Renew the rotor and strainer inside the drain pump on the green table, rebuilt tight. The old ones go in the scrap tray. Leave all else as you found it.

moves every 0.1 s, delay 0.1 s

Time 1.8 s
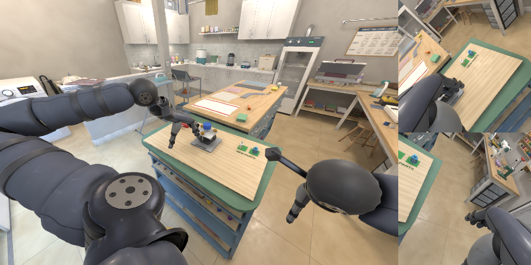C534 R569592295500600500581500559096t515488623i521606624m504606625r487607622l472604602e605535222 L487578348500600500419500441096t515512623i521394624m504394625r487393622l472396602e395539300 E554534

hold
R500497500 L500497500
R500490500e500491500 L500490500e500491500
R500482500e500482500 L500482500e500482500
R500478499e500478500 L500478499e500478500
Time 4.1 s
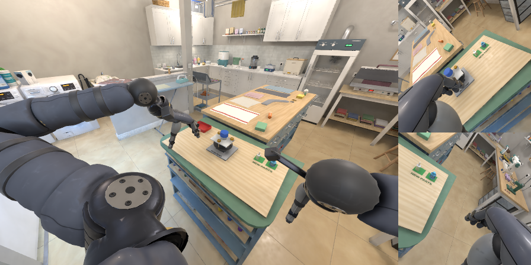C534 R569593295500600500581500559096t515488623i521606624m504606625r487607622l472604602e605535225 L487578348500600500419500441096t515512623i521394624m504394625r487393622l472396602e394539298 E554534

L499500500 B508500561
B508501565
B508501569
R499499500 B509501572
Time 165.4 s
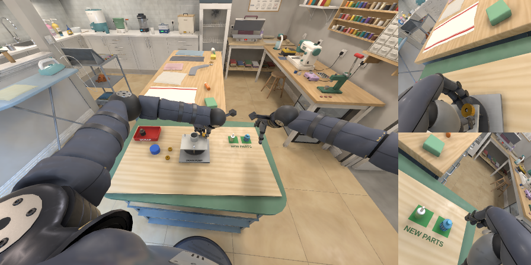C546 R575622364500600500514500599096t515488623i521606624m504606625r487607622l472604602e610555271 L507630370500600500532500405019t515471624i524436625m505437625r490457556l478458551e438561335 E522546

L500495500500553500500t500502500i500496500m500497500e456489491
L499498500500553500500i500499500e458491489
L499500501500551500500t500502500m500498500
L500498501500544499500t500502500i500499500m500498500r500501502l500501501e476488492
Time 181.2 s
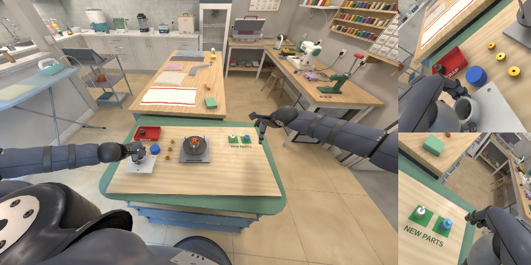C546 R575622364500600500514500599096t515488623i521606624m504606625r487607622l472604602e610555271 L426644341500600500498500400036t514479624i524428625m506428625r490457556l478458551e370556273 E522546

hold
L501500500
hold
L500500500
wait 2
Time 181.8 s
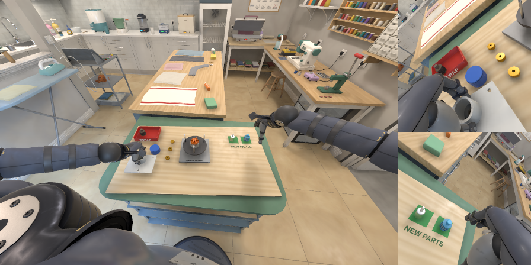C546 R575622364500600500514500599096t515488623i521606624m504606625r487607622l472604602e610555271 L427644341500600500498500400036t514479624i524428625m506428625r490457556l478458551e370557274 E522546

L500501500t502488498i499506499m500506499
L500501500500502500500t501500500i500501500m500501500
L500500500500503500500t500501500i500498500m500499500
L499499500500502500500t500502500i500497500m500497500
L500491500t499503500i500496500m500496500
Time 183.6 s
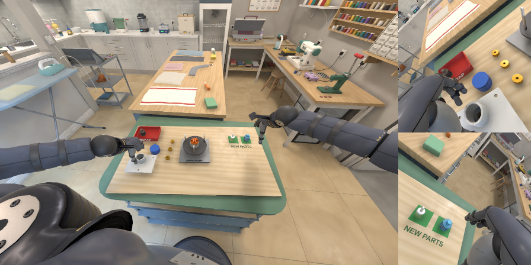C546 R575622364500600500514500599096t515488623i521606624m504606625r487607622l472604602e610555271 L426635341500600500498500400062t515499626i521405627m505438613r490460565l479461559e368556268 E522546

Lm501505483
Lm501502493
Lm500500496
hold
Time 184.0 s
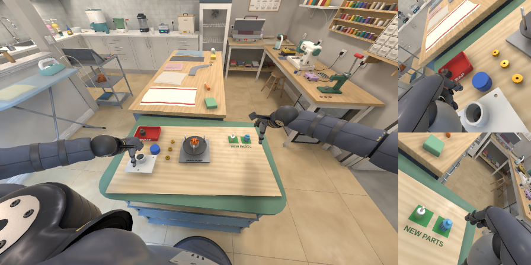C546 R575622364500600500514500599096t515488623i521606624m504606625r487607622l472604602e610555271 L426635341500600500498500400070t515511623i516397625m506457578r490460566l479461559e368556268 E522546

Rt517509502i501507497m500503500r500501500
Rt548539497i502520490m500516497r499508497l499502499
Rt559569479i504529482m500529491r498521491l496506496
Rt538588459i505531476m500538482r497526486l492512490
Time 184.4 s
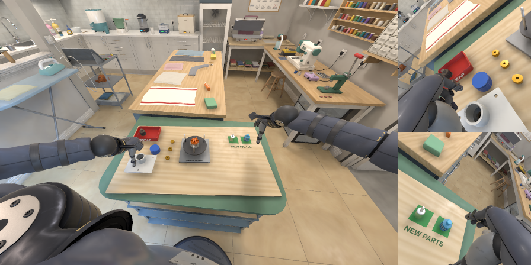C546 R575622364500600500514500599094t548508624i522617619m504616624r487611620l471605602e610555271 L426635341500600500498500400070t515512623i516397625m506456575r490460566l479461559e368556268 E522546

Rt500580455m500530481r496527481l491514487
Rt483551468l492513486
Rt486521486i501503496m501504495r498506495l495507493
Rt492504500i501500499m501494505r500498502
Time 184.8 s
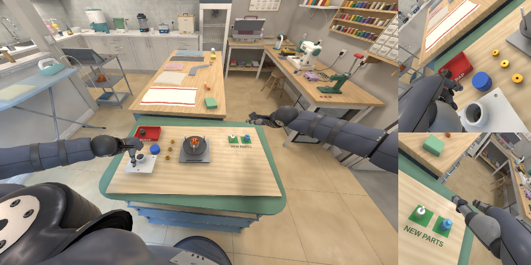C546 R575622364500600500514500599035t568596578i526640601m504651605r483640602l463617592e610555271 L426635341500600500498500400070t515512623i516397625m506456575r490460566l479461559e368556268 E522546

Rt494493511i502491508m500447523r501477516l500494505
Rt486486517i502483513m500401502r505424513l506456517
Rt477481516i502477515m501402459r507401475l515423496
Rt478485509i501484509m502441441r506425442l515428462
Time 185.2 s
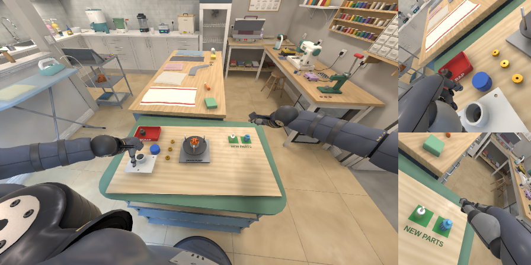C546 R575622364500600500514500599004t556594586i528629612m503597627r484612619l462608599e610555271 L426635341500600500498500400070t515512623i516397625m506456575r490460566l479461559e368556268 E522546

Rt484493503i501493503m501484459r503471445l519464452
Rt493498499i500498500m500499487l506495468
Rt498497500i500499500m500500494l499500488
R498500499500499500500i500501499m500501495r500500498l499501497 L502499501t500497501i499504501
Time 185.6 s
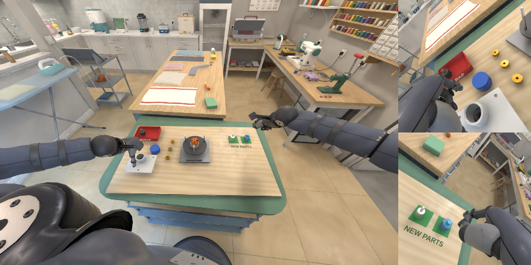C546 R575622364500600500514500599000t533581594i528609623m505539569r490537561l478537559e610555271 L426635341500600500498500400070t515512623i516397625m506456575r490460566l479461559e368556268 E522546

R487503496503493500500t500499500r500500498l500500498 L511495504500501500500t500489501i499512500
R474506492507486500500t500499500 L522491508500503500500
R462509488510481501500 L534489512500505500500t500488500i500508498
R454511486511477501500 L542489515500507500500t500491496i500510487
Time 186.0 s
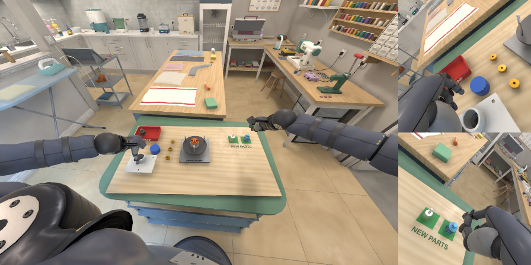C546 R568624362500600507500493600000t533578594i528606624m505540564r490537559l478537555e612557269 L433632344500600500495500400054t515501624i515409625m506456575r490460566l479461559e371556277 E522546

R451511485512475502500 L545490517500507500500t500489490i501512483
R451512485512474504500 L545491517500507500500t501488483i501510485
R451512485512474505500 L545492517500507500500t501491486i502509493
R451512485512474506500 L546492517500507500500t501489491i501509498e527496544
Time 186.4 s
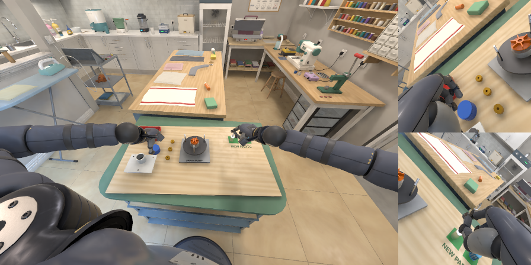C546 R546628356490597524464475590000t533578594i528606624m505540564r490537558l478537554e612565268 L453628351500600500484500401032t516487612i516423608m506456575r490460566l479461559e379556296 E522546

R452511485511475507500 L546493517500507500500t500495499i500502499e530494543
R455511486510476508500 L546495517500507500500t500493498i501507498m500500498r500500498l500500499e532494540
R463510490507480507500 L546498516500507500500t500497499i500502500m501500500r500500501l500500501
R473507493505485506500 L546500516501507499500r500500501
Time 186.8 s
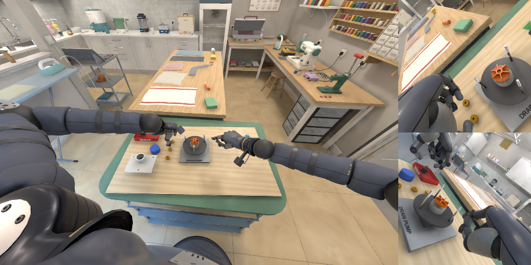C546 R524633350471590532438457565000t533578594i528606624m505540564r490537558l478537554e608571271 L473626358499600500474499403020t516478607i517431607m506456574r490460565l478461559e394554314 E522546

R485503496503491504500 L543505516500507499500t501499500m500500501r500500501l500500501
L539508515500506500500t500498499i500503499l501500499
L528513510501504500500t501492498i502509497m500500497r500500497l501500497
L516515505501502499500t500499500i500499500m500501500r500499500l501500500e517503510
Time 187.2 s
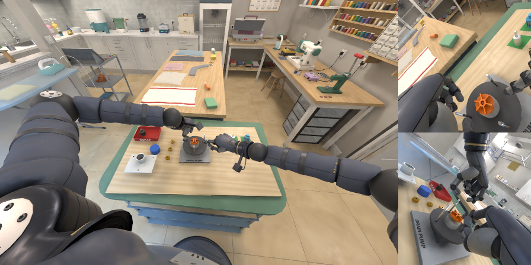C546 R518634349463588531433452557000t533578594i528606624m505540564r490537558l478537554e606571272 L491629365499600500465499406016t517475606i517433607m506456574r490460566l479461559e408556324 E522546

L506510501500501499500m500500501r500500501l500500501e507501504
hold
hold
hold
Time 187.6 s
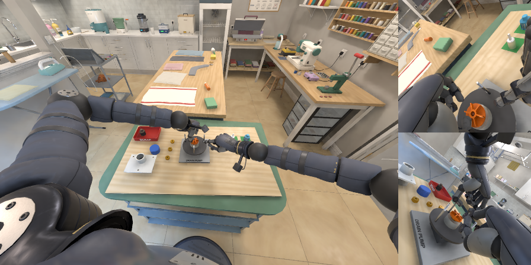C546 R519634349463588531433452557000t533578594i528606624m505540564r490537558l478537554e606571272 L494632366500600500463500407016t517475606i517431607m506456574r490460566l479461560e410556326 E522546

hold
hold
R496509503 L500503500500492500500
R492517506 L499506500500483500500
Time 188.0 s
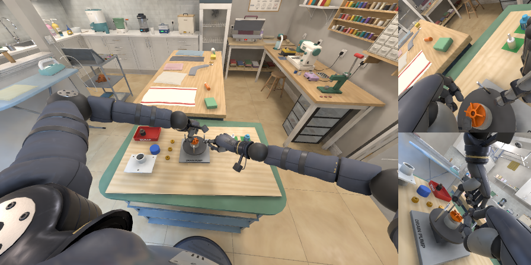C546 R518634349463588531433452557000t533578594i528606624m505540564r490537558l478537554e606571272 L494632366500600500463500407016t517475606i517431607m506456575r490460566l479461560e410556326 E522546

R490521508 L499507500500479500500
R491521508 L500508499500479501500
R492518506 L500510499500485501500
R493514505 L500512499500493500500
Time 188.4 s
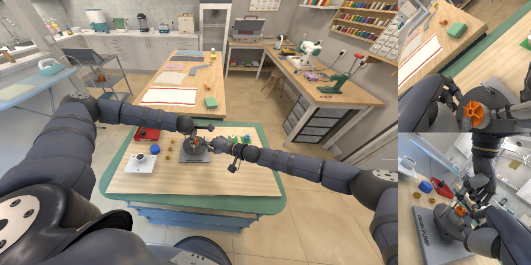C546 R515643352463588531433452557000t533578594i528606624m505540564r490537558l478537554e600577275 L493635366500600500491500400016t517475606i517431607m506456575r490460566l479461560e416559328 E522546

R494510504 L500512500
R496507503 L500512500500499500500
R498504502 L500507500
L499503499500500500500
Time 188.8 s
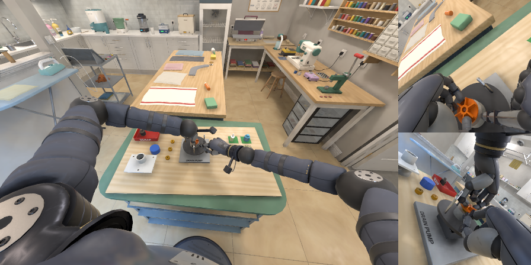C546 R512648354463588531433452557000t533578594i528606624m505540564r490537558l478537554e596581276 L494640366500600500498500400016t517475606i517431607m506456575r490460566l479461560e418563329 E522546

Ri501504498 L499503499
Ri501504497
Ri501504497
Ri501504496 L498502500
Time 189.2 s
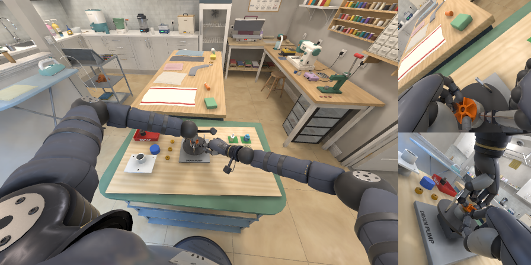C546 R512648354463588531433452557000t533578594i528607624m505540564r490537558l478537554e596581276 L494640366500600501498501400016t517475606i517431607m506456575r490460566l479461560e418563329 E522546

Ri501504496 Lt501495500i501504500
Ri501504495
Ri500502498 Li500504500
Ri500499501 Li500504500
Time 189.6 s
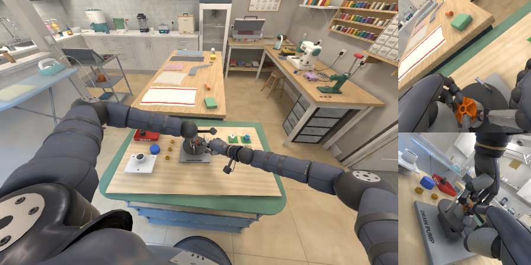C546 R512648354463588531433452557000t533578594i529612619m505540564r490537558l478537554e596581277 L494640366500600500498500400011t518471606i518434607m506456575r490460566l479461560e418563329 E522546

Lt500504500i500504500
Li500504500
Li500505500
Ri499499501 Lt499500500i500500501
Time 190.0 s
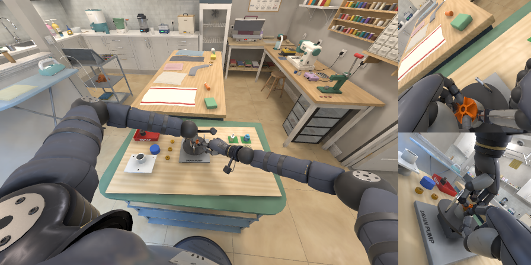C546 R512648354463588531433452557000t533578594i529610621m505540564r490537558l478537554e596581277 L494640366500600501498501400012t517474606i518439608m506456575r490460566l479461560e418563329 E522546

Ri499499501 Lt501489497i502508496m500500498r500500498l500500499
Lt502479491i504516489m500500497r500500497l500500497
Lt503474487i505522484m500500497
L499502500m500500497r500500497l501500497
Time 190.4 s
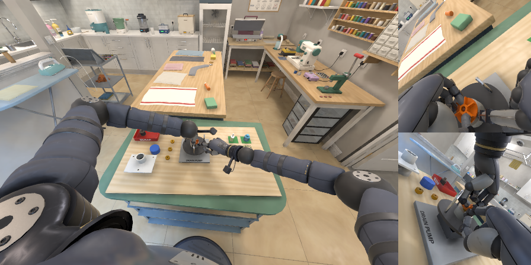C546 R512648354463588531433452557000t533578594i528609622m505540564r490537558l478537554e596581276 L493640366500600500498500400007t517470606i518440607m506456572r490460564l479461557e418563329 E522546

Lt504475486i506524483m500500497r500500497l501499497
Ri500501500 Lt504475485m500500497r500500497
Ri501501500 Lt504474484i506525482m500500497r500500497l500500498
Lm500500497r500500497l500500498
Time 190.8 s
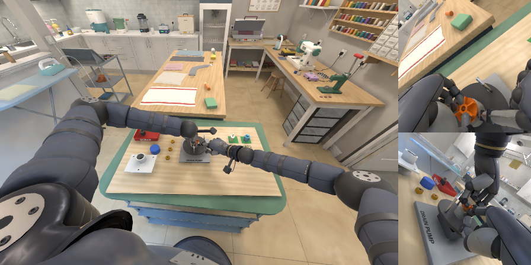C546 R512648354463588531433452557000t533578594i528609622m505540564r490537558l478537554e596581277 L494640366500600500498500400006t517468606i518439608m506456568r491460560l479460554e418563329 E522546

hold
R500501501i501501499 Li506526481m500500497r500499498l500499498
R500502501i501502499 L499501500e501496501
Ri500501499 L499500501
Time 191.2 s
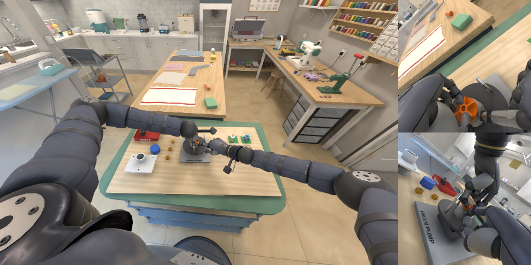C546 R512648354463588531433452557000t533578594i529610621m505540564r490537558l478537554e596581277 L494640366501600500498500400005t517468607i518439608m506456565r491460558l479460552e418563329 E522546

R499502501 L500498501m500499498r499499499l500499499
R499503501 L500497500
R499503501 L500496500t503478486i505524483m500499498r499499499
R499503501i499499501 L500495500t503479487i505523484r500499499l500499499
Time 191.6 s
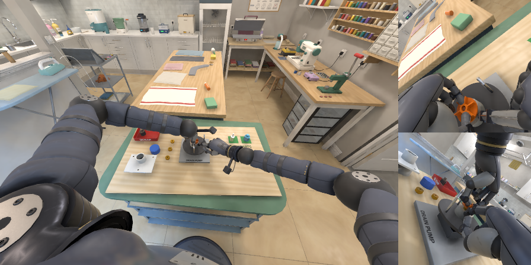C546 R512648354462587531434451556000t533578594i530611620m505540564r490537558l478537554e596582276 L493639366500600500498500400006t517468607i518439609m506455563r490459557l478459551e418561329 E522546

R499504501 L500495500t503477485i505525482
L500494500t504475482i506527479r500498499
R499505501i498498501 L500493501
L500493501t504473482i506528478
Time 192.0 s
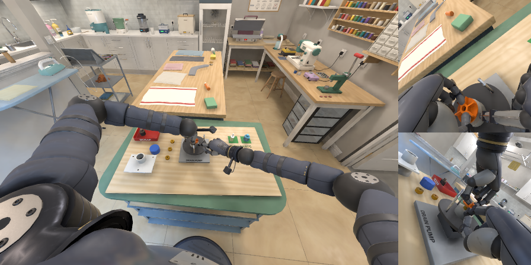C546 R512649354462587532434450556000t533578594i530612621m505540564r490537558l478537554e595582276 L493638366500600500498500400006t517468607i518439609m506455562r490457556l478458550e417561329 E522546

R498504501i498497501 L500494500t504473481
L499496500
Ri498496501 L500495501
L500493501
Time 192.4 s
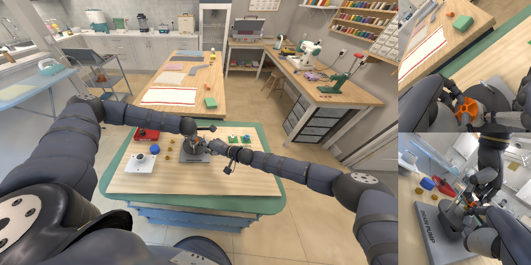C546 R512649354461586532434450556000t533578594i530611621m505540564r490537558l478537554e595583276 L493637365500600500498500400005t517467608i518439610m506455562r490457556l478458550e417560329 E522546

Ri497496502 L500490501
L500490501
hold
Lt504476483i506526481
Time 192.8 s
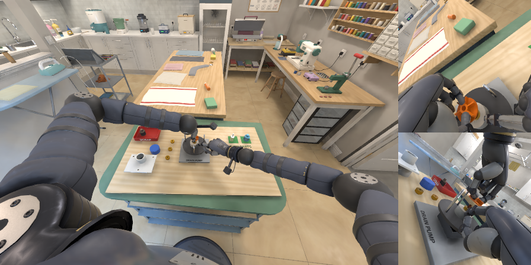C546 R512649355461587532434450556000t533578594i528611621m505540564r490537558l478537554e595583277 L494633366500600500498500400005t517467608i518439610m506455562r490457556l478458550e417559329 E522546

Lt503480487i505523485m500499499r500499498
Ri500495501 L499502501t503484491i504519489l500499499
Lt502486492i503517490r500500499
Ri500495502 Ll500500501
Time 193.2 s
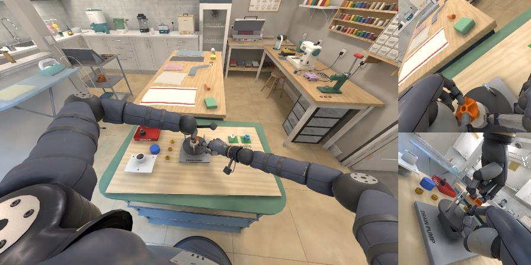C546 R512649355461587532434450556000t533578594i528611620m505540564r490537558l478537554e595583276 L493634366500600500498500400006t517468608i518440610m506454561r490456554l478457549e416559329 E522546

Ri499494502 L499502501
Lm500501501r500500501
R499505501i499494502 L498501501
hold
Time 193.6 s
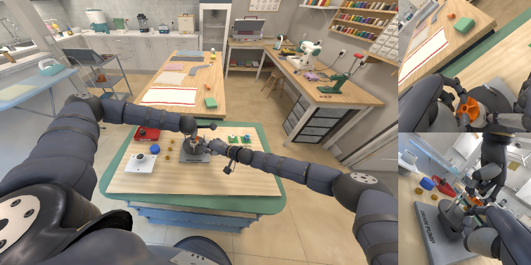C546 R512649355461587532434450556000t533578594i529611621m505540564r490537558l478537554e595583276 L493634366500600500498500400005t515468607i523441610m506455562r490457555l478458551e416559329 E522546

Lt505485492
R500504500i499493503 L500499502
R501500499 L498489503500501500500
R503495498 L495480506500502500500t506487493i498515491
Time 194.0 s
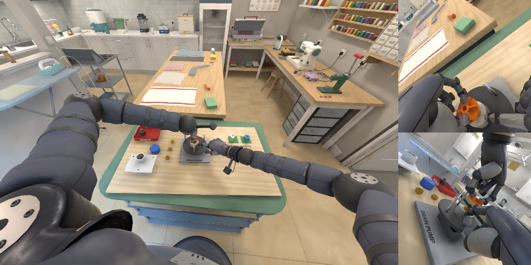C546 R512648354462587532434450556000t533578594i528610621m505540564r490537558l478537554e596582276 L493632366500600500497500400005t515468607i523441610m506455562r490456555l478458551e416558328 E522546

R505491496 L488482515500506500500
R506488496499502498500i500499500 L481489524500510500500i499514491e482491491
R509485497496508496500i501504498 L474501531500512500500e479494489
R514481497492515492500i501505498 L470512536500514500500e482500490
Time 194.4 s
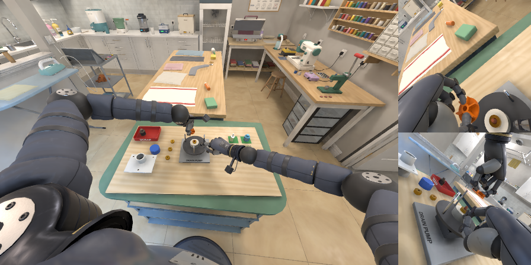C546 R515644353467589531435455561000t533578594i528606623m505540564r490537558l478537554e600579274 L485628376500600500484500401006t518469608i525441610m506455562r490456555l478458551e408555325 E522546

R521474496487523489500 L470520537500514500500t503484491i496516489e487505492
R527467496484529488500 L471523535500514500500t504482490i495518487e494507496
R530466496482530489500i500501500 L472527533500513500500t505480489i497520485e499507499
R529468496481529492500 L474531531501512500500t505478486i503522485e505510503
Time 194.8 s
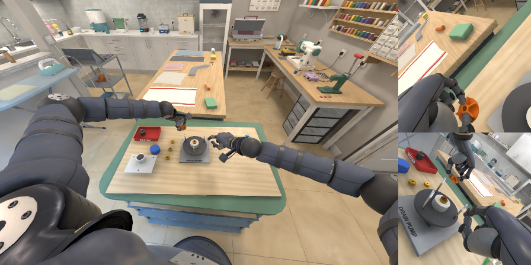C546 R527632350492598518461481590000t533578594i529610621m505540564r490537558l478537554e605573273 L472638391500600499464499407006t519469608i519440610m506455562r490456555l478458551e405558323 E522546

R523474497484524494500 L476535529501512500500t501476484i504524482e511512506
R517481499488518496500 L478536527500511500500t501475484i505524482e515517507
R509490500493510498500 L483535521501508500500e515523506
L489532513501505500500e512524502
